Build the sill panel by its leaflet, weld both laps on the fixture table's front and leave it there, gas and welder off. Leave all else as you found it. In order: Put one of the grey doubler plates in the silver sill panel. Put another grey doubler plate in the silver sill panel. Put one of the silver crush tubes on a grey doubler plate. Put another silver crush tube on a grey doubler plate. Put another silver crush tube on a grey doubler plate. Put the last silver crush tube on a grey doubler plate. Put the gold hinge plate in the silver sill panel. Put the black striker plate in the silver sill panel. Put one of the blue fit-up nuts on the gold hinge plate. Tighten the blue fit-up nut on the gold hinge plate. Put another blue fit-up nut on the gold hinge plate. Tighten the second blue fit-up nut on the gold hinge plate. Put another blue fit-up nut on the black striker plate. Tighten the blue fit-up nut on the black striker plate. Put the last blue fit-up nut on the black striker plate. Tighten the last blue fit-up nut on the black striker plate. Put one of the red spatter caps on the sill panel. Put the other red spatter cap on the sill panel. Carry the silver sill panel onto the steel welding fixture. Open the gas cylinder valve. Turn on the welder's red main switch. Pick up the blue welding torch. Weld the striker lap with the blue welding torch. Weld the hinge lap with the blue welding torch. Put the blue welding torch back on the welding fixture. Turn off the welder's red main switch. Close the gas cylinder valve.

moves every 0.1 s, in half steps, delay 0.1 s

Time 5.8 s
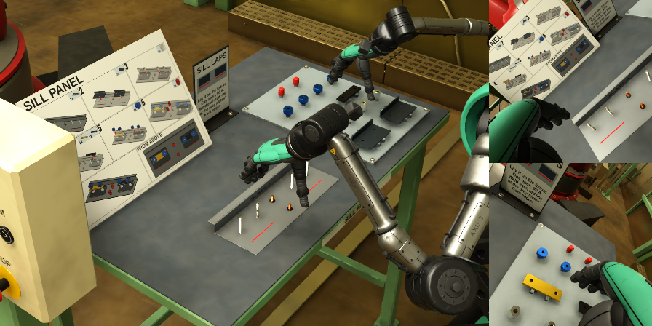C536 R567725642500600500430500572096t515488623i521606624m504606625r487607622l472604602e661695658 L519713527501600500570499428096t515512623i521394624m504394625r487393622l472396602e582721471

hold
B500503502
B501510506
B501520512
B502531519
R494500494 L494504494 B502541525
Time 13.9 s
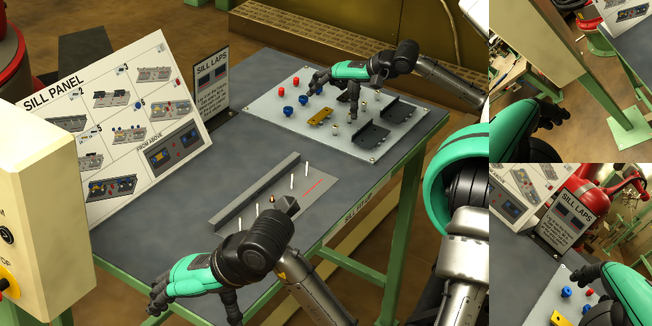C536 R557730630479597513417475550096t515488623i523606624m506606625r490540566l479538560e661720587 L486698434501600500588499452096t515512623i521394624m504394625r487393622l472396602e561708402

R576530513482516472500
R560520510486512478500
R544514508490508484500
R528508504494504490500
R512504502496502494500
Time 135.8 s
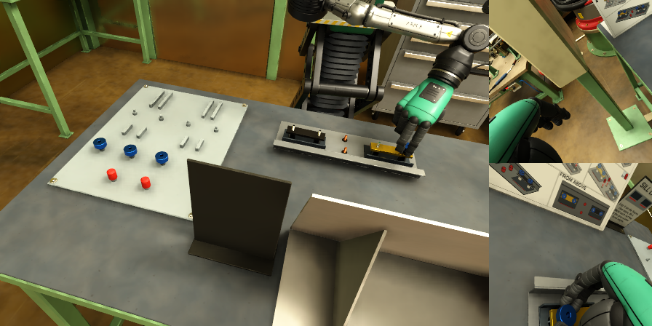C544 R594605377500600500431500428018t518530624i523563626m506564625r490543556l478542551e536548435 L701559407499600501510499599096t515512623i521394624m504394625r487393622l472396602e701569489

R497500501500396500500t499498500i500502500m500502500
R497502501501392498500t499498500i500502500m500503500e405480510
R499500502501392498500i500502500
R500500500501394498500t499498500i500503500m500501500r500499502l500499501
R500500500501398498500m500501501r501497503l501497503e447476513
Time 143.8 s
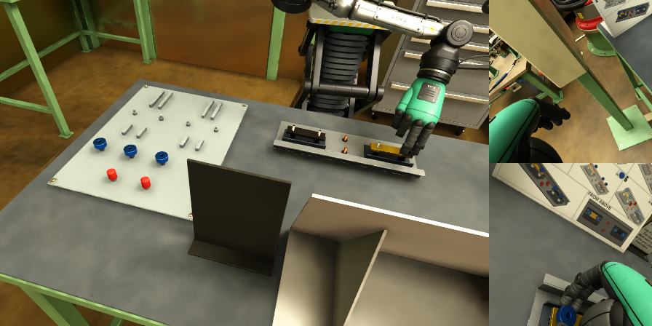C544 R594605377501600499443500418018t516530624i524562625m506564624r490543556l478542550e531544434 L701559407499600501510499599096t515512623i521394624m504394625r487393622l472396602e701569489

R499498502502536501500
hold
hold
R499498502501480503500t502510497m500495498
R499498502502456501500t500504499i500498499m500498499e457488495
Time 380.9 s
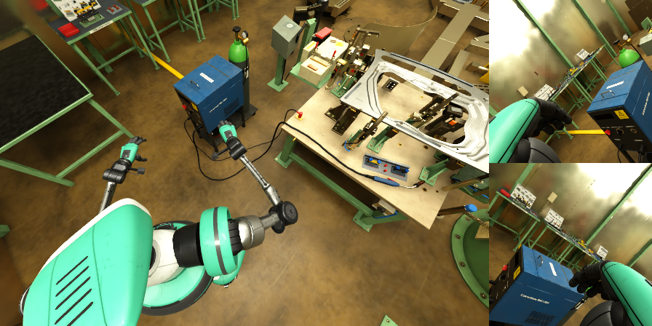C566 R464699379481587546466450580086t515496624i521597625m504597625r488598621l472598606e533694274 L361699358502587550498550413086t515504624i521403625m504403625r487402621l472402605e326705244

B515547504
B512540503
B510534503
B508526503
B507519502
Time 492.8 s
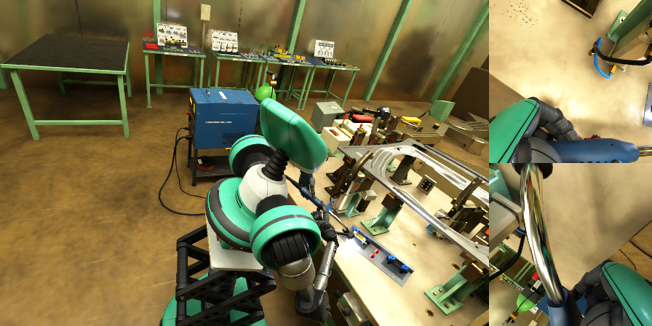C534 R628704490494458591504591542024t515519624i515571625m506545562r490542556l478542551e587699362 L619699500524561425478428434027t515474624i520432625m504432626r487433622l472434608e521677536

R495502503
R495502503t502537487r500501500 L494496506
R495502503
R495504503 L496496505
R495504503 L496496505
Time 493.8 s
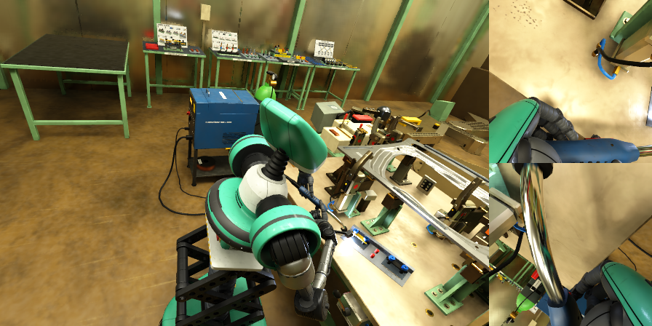C534 R627704492494458591504591542024t515519624i515571625m506545562r490543556l478542551e587699364 L617699501525561425478428434027t515474624i520432625m504432626r487433622l472434608e519676536

R495504503 L494496506
R495502503e506498498 Lt513465486i500507499
R495504503 L496496505
R494504502 L496498505
R493504504 L494496506
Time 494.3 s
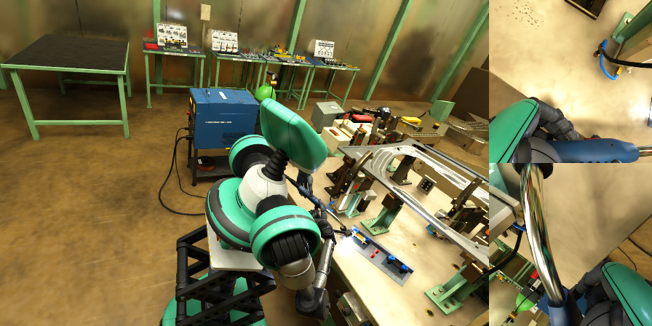C534 R626704493494458591504591542024t515519624i515571625m506545562r490543556l478542551e588699364 L616699502524561425478428434027t515474624i521432625m504432626r487433622l472434608e518676536

hold
R495502503 L496496505
R495502503 L496496505
R495502503 L496496505
R495502503 L495496503
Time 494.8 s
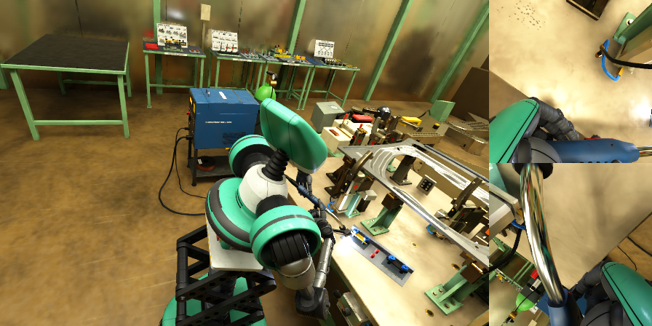C534 R625704494494458591504591542024t515519624i515571625m506545562r490543556l478542551e588699364 L616699503524561425478428434027t515474624i521432625m504432626r487433622l472434608e517676536

R492504503 L493496504
R493504504 L494496506
L496496505
R495502503 L496496505
R495502503 L496496505
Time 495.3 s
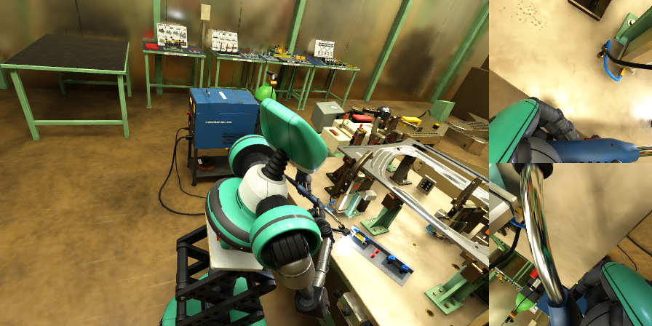C534 R624704494494458591504591542024t515519624i515571625m506545562r490543556l478542551e587699365 L615699504524561425478428434027t515474624i521432625m504432626r487433622l472434608e516676535

R493502504t502528492i504476493 L496496505
Rt500510499i501492499
Rt500499500i499500500 L497496502
Rt499499500i499501500
Rt500499500i500502500
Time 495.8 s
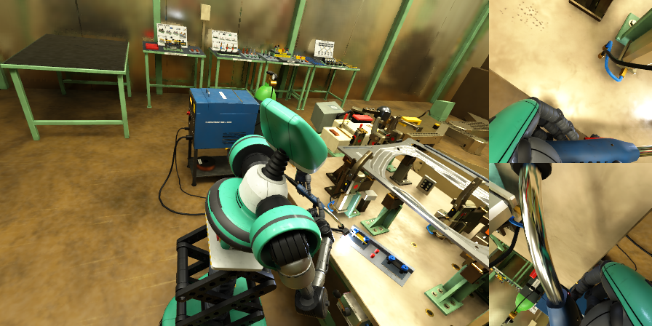C534 R624705495494458591504591542029t515516625i515573625m506545562r490543556l478542551e587699365 L614699505524561425478428434027t515474624i521432625m504432626r487433622l472434608e515676535

Ri500501500
Rt500497499i500504499m500499502r500499501l500499501
Rt500492499i500510499m500498506r500498504
Ri500511500m500498507r500499503l501498505
Rt500497500i500506500m500499507r500499507l501499504
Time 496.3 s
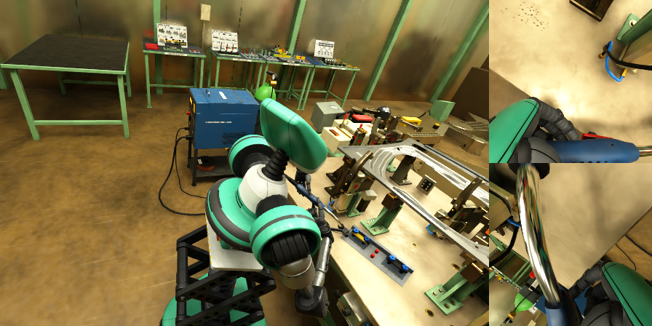C534 R623705495494458591504591542039t515510624i515583625m506544566r490541559l478541552e587699365 L614699505524561425478428434027t515474624i521432625m504432626r487433622l472434608e515676535

Ri500499500m500500506r500499505l501499506
Rr500499505
Rt500501500r500500502l500499503 L498498501505492504500
Rr500500502
Rr500500501l500500501
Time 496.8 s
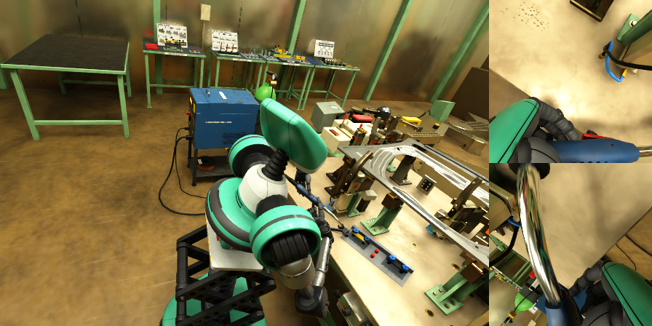C534 R624705495494458591504591542040t515508624i515584625m506543574r490540565l479539559e587699365 L614699505525561425478428434027t515474624i521432625m504432626r487433622l472434608e515676535

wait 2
R497492485t500495500i500505500 L496484493e500494507
R494482473t500493500i500507500m500500501 L491472487e501490509
R492476462 L488460482e504488509
R492476462 L488458479i499509497e505490511
R491478461 L492460477502496503500e510490512
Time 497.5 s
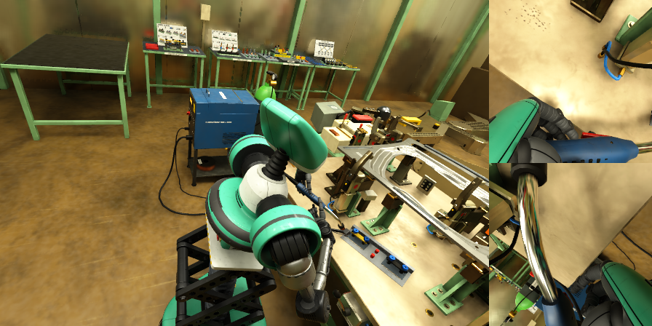C534 R623702491494458591504591542049t515503624i515591625m506543574r490540566l478539559e587698361 L613695503525562426479429433027t517473624i521431626m504431626r487433622l472435608e516675536

R495478460 L498466472t509468486i499511497e516490513
R501478454 L511472459e530486516
R510484443 L523480448499498503500e545486518
R522494425 L532488440e558496512
R534500410 L538492441t508468487e566508502
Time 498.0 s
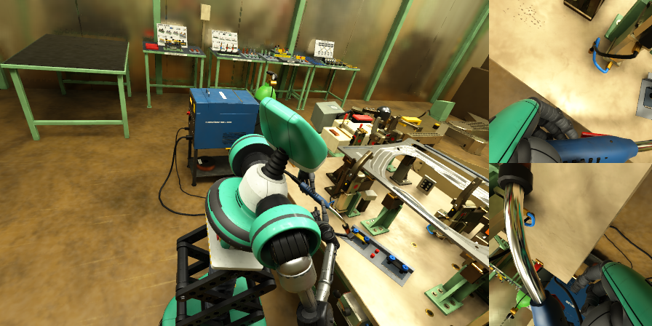C534 R622697480494459591504591542050t515502624i515591625m506543575r490540566l478539559e586696350 L615688494526562426479429433027t518472624i521430625m504431626r487433622l471435608e522672538

R541500403 L540492440e571518491
R542502400 L538494441e571526484
R542502400 L538494441
R542502400 L538492441t507468487l501501500
R540502401 L540492440
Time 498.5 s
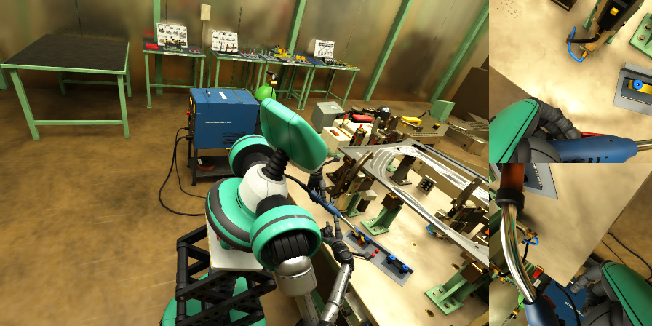C534 R632698456494459591503591541050t515502624i515591625m506543575r490540566l478539560e582692334 L624688479525562426479429433027t518472624i521430625m504431626r487433622l471435608e540676535

R542502400 L538494441
R542502400 L536494445
R541504403 L530494451t506468488l501502500
R536504416 L518494469
R530502432
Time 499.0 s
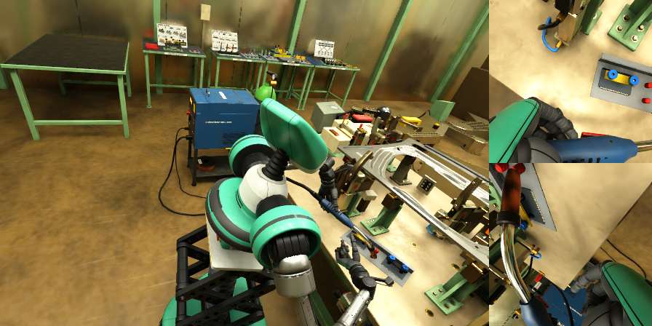C534 R643699431494459591503591541050t515502624i515591625m506543575r490540566l478539560e578688324 L634687465525562426479429433027t517472624i521431625m504431626r487433622l472435609e556680526

R517500460
L497496502
R499498498 L498496501499498503500
hold
hold
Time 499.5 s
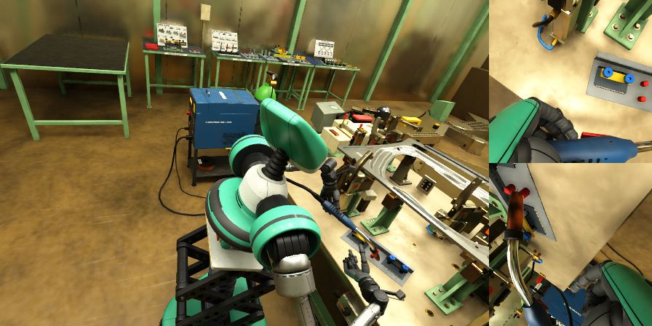C534 R647699422494458591503591542050t515502624i515591625m506543575r490540566l478539560e577686321 L635687463525562426479429433027t516473624i521431625m504431626r487433622l472435609e558681525

R498498501501500497500 L497496499501498502500
R497500499498500494500 Lt506468487i500510498
R497502495494498487500
R498504489487498473500 L498496501501498502500
R499504484481496457500e494492487
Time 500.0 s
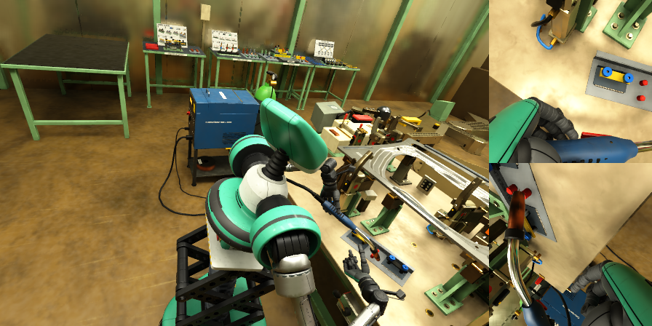C534 R646700421492460591507591540050t515502624i515591625m506543575r490540566l478539560e577686321 L635687463525562425478429433027t516473624i521431625m504431626r487433622l472435609e557681525

R499506477472496444500e487492484
R501508468465494429500e482490481
R507508460458490418500e483484478 L498496501
R512504453452488409500e482482476
R520498446445484402500e481480474
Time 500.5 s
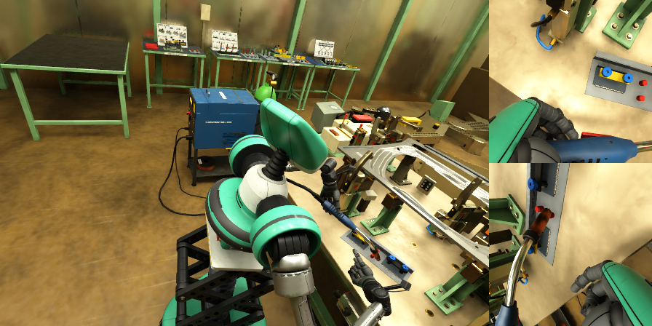C534 R646703415474494596552583519050t515502624i515591625m506543575r490540566l478539560e574683317 L635687463525562425478429433027t516473624i521431625m504431626r487433622l472435609e557681525

R526490442438482399500e481480474
R535480436435480399500e483478475
R536468435432480401500e483476475
R537456437432478404500e485474477 Lt505468487l502502500
R536444442430480409500e486476478
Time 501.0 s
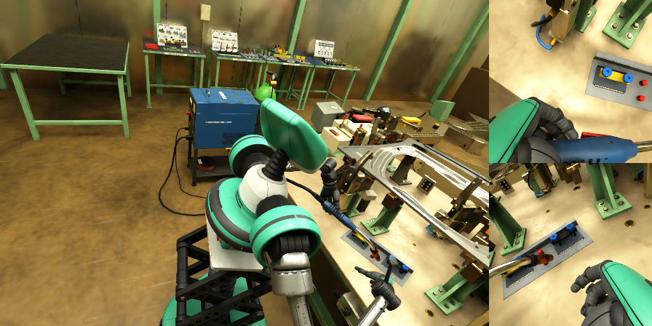C534 R654702399485563576598519504050t515502624i515591625m506543575r490540566l478539560e569678310 L635687463525562425478429433027t516473624i521431625m504431626r487433622l472435609e557681525

R532438447434482419500e488478482
R526436456441484429500e490480485
R522438464448488439500e491482487
R515446476458490451500e493486490
R509460484470494465500
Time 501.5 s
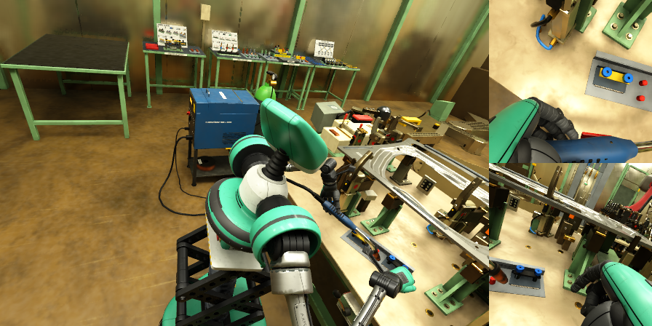C534 R664688385531589533588460526050t515502624i515591625m506543575r490540566l478539560e566672306 L635687463525562425478429433027t516473624i521431625m504431626r487433622l472434609e557681525

R505474489481496479500
hold
hold
hold
L508506490506502494500
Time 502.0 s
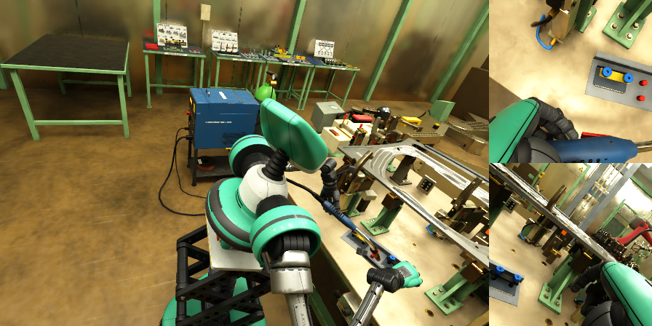C534 R666683383545587520579450536050t515502624i515591625m506543575r490540566l478539560e566670305 L635687463525562425478429433027t516473624i521431625m504431626r487433622l472434609e557681525

L520516480512504485500
L530524468519506478500
L533526464521506474500
L534530461522506471500
L534530461523506470500
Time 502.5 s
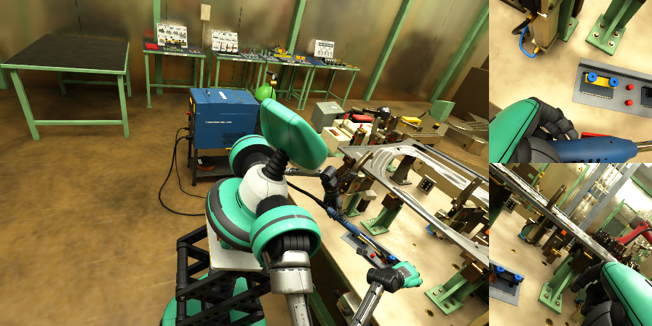C534 R666683383545587521579450536050t515502624i515591625m506543575r490540566l478539560e566670305 L641692458530565430465440428027t516473624i521431625m504431626r487433622l472435609e559682523

L534530461523508470500
L536530460523508470500
L537530461523506470500t504468487l501502499
L536530460522506468500
L536530460522508468500
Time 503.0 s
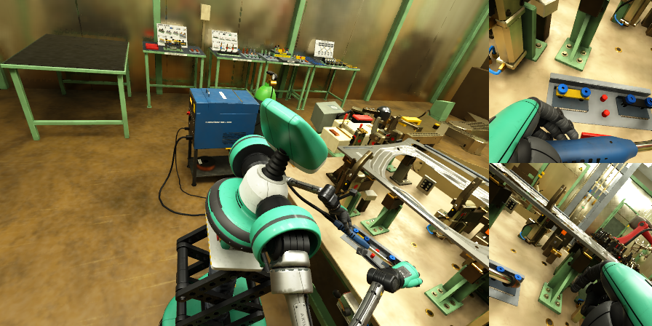C534 R666683383545587521579450536050t515502624i515591625m506543575r490540566l478539560e566670305 L650701448542568440446466423027t516473624i521431625m504431626r487433622l472435609e561685518

L536532460522508468500
L536530460522508468500
L536530460522506468500
L536530460523506470500
L534530461523508470500
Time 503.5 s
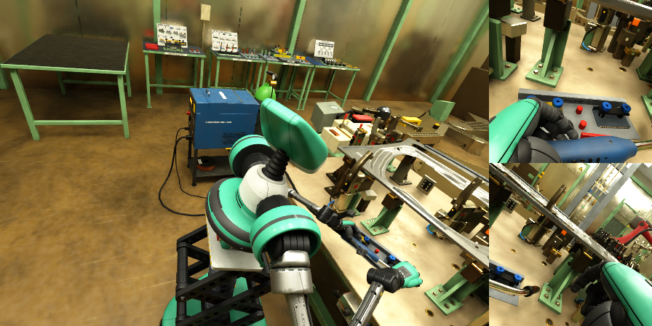C534 R666683383545587521579450536050t515502624i515591625m506543575r490540566l478539560e566670305 L660710439556565448434496425027t516472624i521431625m503431626r487433622l472435608e563689510

L531528463520508472500
L525522469515506476500t502468487i499511497r501506498e513506472
L513510480509502484500
hold
hold
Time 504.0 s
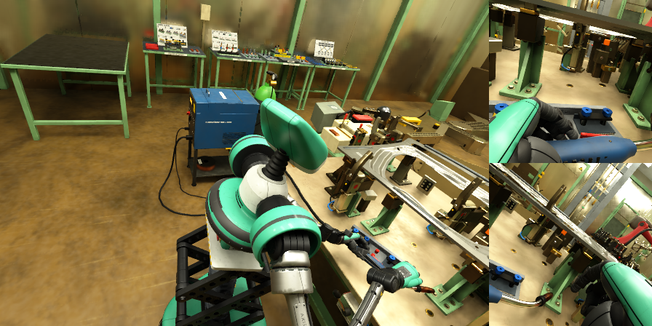C534 R666683383545587521579450536050t515502624i515591625m506543575r490540566l478539560e566670305 L668717431565559453431520430027t516472624i520431625m503431626r487434622l472436608e566692503

L499494498
hold
L499504498503500498500
L499520498506500494500
L499534498507502493500t501468487
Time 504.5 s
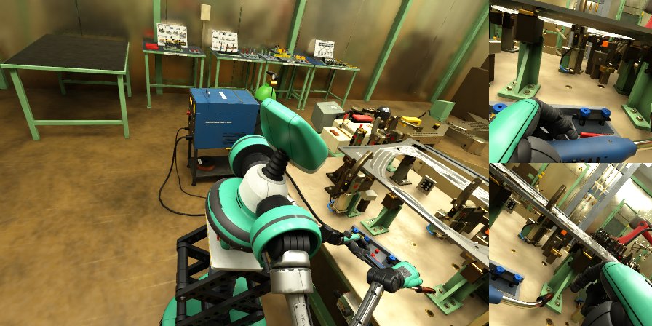C534 R666683383545587521579450536050t515502624i515591625m506543575r490540566l478539560e566670305 L668718431566559453431522431027t516472624i520431625m503431626r487434622l472436608e566692503

L499538498506502491500
L497534499
L497526499
L498518501502498499500
L498516501
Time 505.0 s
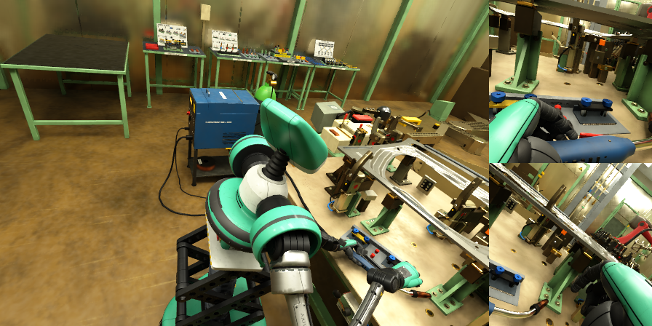C534 R666683383545587521579450536050t515502624i515591625m506543575r490540566l478539560e566670305 L668727431568557454431527433027t516472624i520431625m503431626r487434622l472436608e564694501

L498518501501500497500
L500516500t500468487e501500497
L500516500501502497500t499483495i500505499m501511496r500502499l499500500e502498499
Lt500499500i500500501m500500501r500499500
Lt500501500i500499500m500499500l497499500
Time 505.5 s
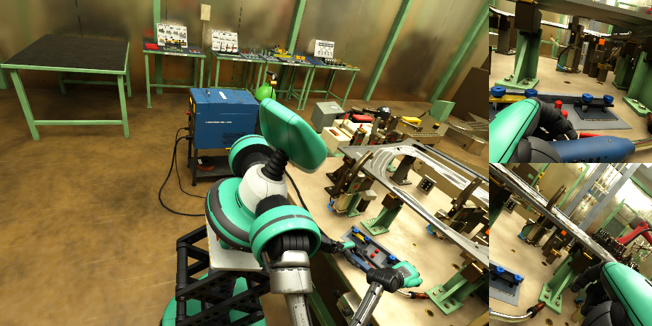C534 R665682383545587521579450536050t515502624i515591625m506543575r490540566l478539560e566670305 L668731431569556454431529434028t516474624i520431625m503431626r487434621l476435608e564694499

L500510500i500498500m500498500r500498500l497499500
Lt500500499i500497499m500498499r500497500l497498501
Lt500501500i500497500m500497500r500497500l497497501
Lt500510500i500492500m500493500r500492500l496491501
Lt499515500i500487500m501488500r500484500l495484502
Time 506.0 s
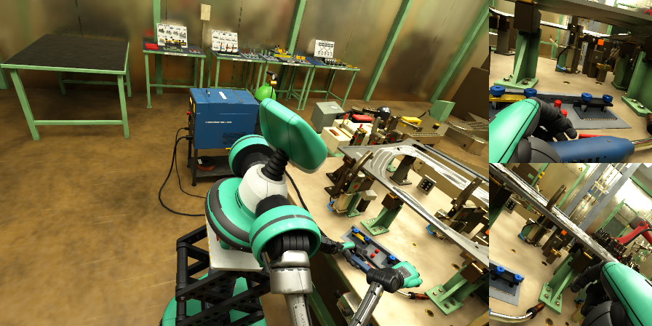C534 R665683382545587521579450536050t515502624i515591625m506543575r490540566l478539560e566670305 L668731430569556454431530434034t516476624i520427625m503427626r487430621l477432608e564695499

Lt499513500i501488500m501489500r500485500l494478500
Li501495500m501494499r500491500l496482498
Lt499504500r500498500l499491498
Ll501502500
Lt498503500l501505501
Lt498503500l501505501
Lt497503500
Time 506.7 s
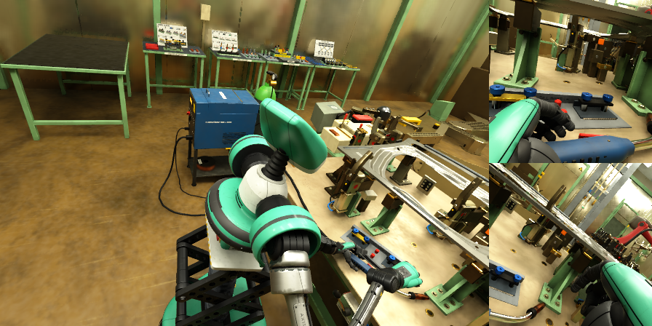C534 R666683383545587521579450536050t515502624i515591625m506543575r490540566l478539560e566670305 L668731430569556454431529434059t516490624i521415625m504416625r487415621l472412609e564695499

Lt497503500
Lt497503500
hold
Lt497504499
L498504501t496507499i500497500m500497500r500497500l500497500
L497488502t496510499i500495500m500495500r500495500l500498500
L497472502t496510499i500496500
L495456503t499505500l500499500
L492448503501500502500t502498501l500499500e504488521
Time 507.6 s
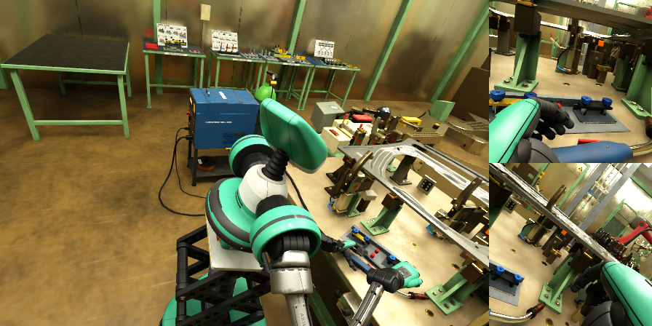C534 R666683383545587521579450536050t515502624i515591625m506543575r490540566l478539560e566670305 L668727431568556453431529433074t512500623i521411626m504411625r487410621l473411609e564694500

L483440504507504507500t503496501l500499500e509480532
L476432504514510514500l500499500e514470539
L467424505520514520500t501498500e516464542
L463420505523514523500e519460540
L463432503520514520500e521464532
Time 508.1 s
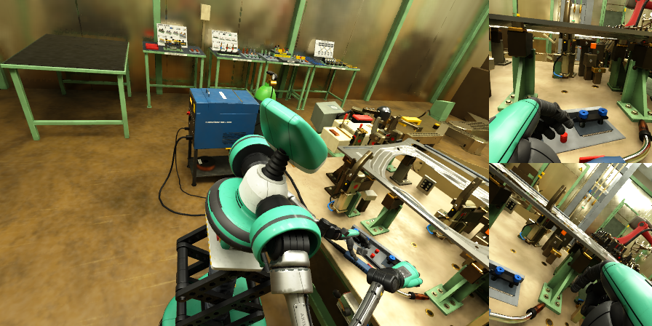C534 R666683383545587521579450536050t515502624i515591625m506543575r490540566l478539560e566670305 L662711432559567456424528441070t515496624i521411626m504411625r487410621l473410609e566689508

L472448502515512516500
L484472501509506511500
L494488502
hold
hold
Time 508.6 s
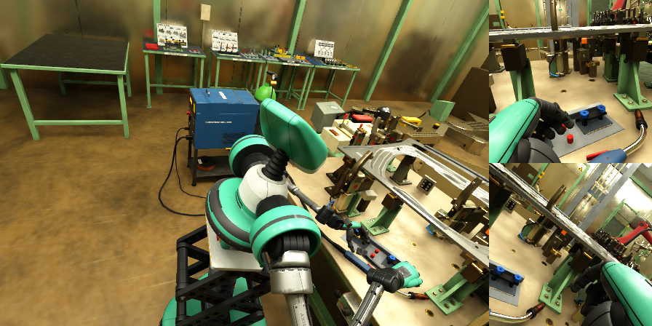C534 R666683383545587521579450536050t515502624i515591625m506543575r490540566l478539560e566670305 L656703432549577459418525448070t515496624i521411626m504411625r487410621l473410609e569683513

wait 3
L500500500
hold
L500500500
hold
L500500500
hold
L500498507503502501500
L498496523506502501500e486502512
L497490545508504502500e468508521
L493486569512508504500e451510530
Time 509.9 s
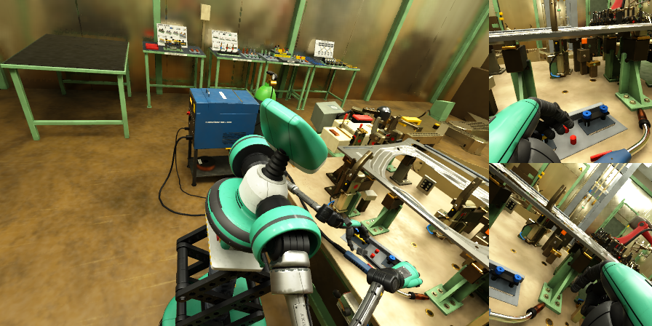C534 R666683382545587521579450536050t515502624i515591625m506543575r490540566l478539560e566670305 L656703435549578461418526450070t515496624i521411626m504411625r487410621l473410609e569683514

L489478591519510504500e437508542
L482472610527512501500e427504549
L475466622534516497500e419498551
L471458622539518493500e416488554
L465450614544520490500e419480549
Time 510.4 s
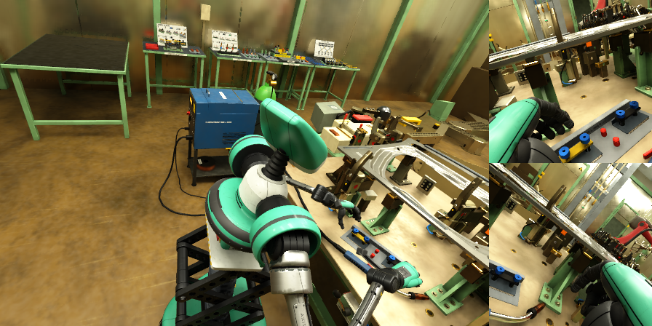C534 R666683383545587521579450536050t515502624i515591625m506543575r490540566l478539560e566670305 L652696461544585473413535466070t515496624i521411626m504411625r487410621l473410609e553684524

L462448599547520491500e425474542
L465450581545518492500e438472536
L470456560538516492500e451474528
R500500500 L478468539529512493500e466482520
L487480520517508496500e481488510
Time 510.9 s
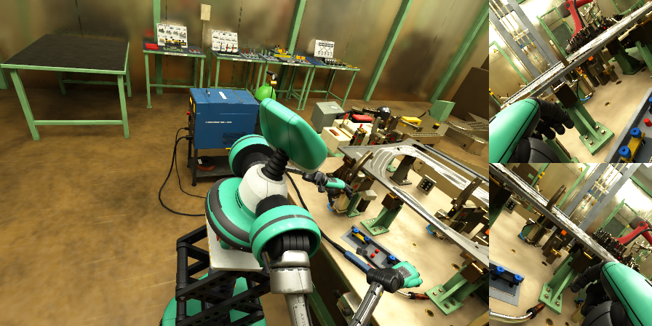C534 R665683383545587521579450536050t515502624i515591625m506543575r490540566l478539560e565670305 L644684483549587496413549495070t515496624i521411626m504411625r487410621l473410609e535678535

hold
L499498503503500501500
hold
hold
hold
B499501500
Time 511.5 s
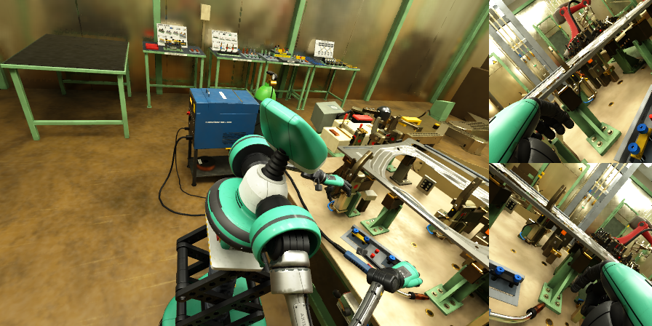C534 R666683383545587521579450536050t515502624i515591625m506543575r490540566l478539560e566670305 L643683485550587501413550500070t515496624i521411626m504411625r487410621l473410609e533676536

B495502498
B489505496
B483508494
B477511493
B472513491
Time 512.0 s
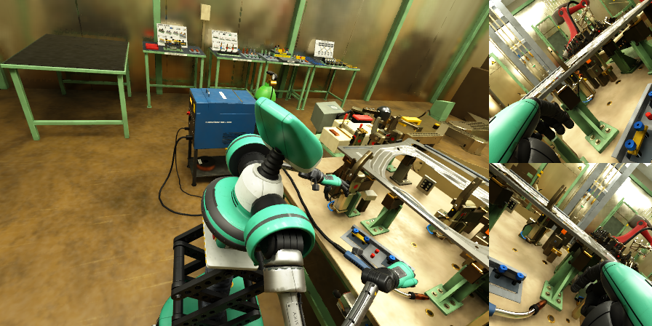C534 R660683382545587520580450535050t515502624i515591625m506543575r490540566l478539560e561670305 L639683485550587500413550501070t515496624i521411626m504411625r487410621l473410609e530676537

B467516489
B462519487
B457521485
B452524484
B448526483
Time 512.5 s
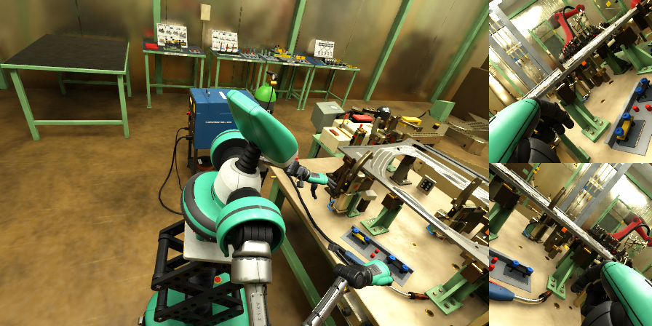C534 R639683381546587518581450531050t515502624i515591625m506543575r490540566l478539560e537670309 L622683485550587498413550504070t515496624i521411626m504411625r487410621l473410609e516676541

B444528482
B441529480
B438531479
B435532478
B433533478
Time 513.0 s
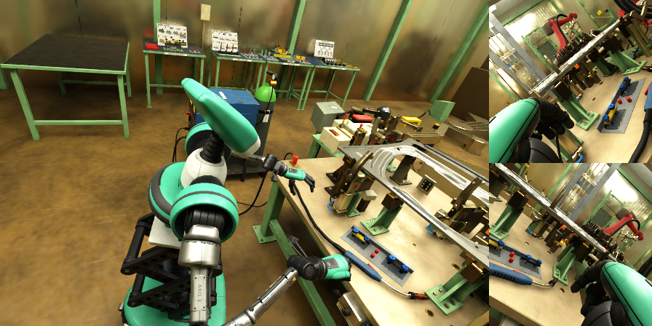C534 R604683382547587515583450526050t515502624i515591625m506543575r490540566l478539560e500670316 L595683487549587494414550510070t515496624i521411626m504411625r487410621l473410609e494676550

B432534477
B431534477
B430535476
B429535476
B430535476
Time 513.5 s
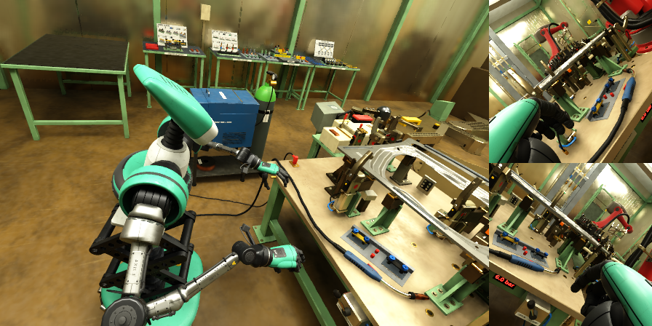C534 R564683386549587511585450519050t515502624i515591625m506543575r490540566l478539560e455670328 L563683491549587490415550517070t515496624i521411626m504411625r487410621l473410609e468676562

B430534477
B432534478
B434533478
B436532478
B438531479
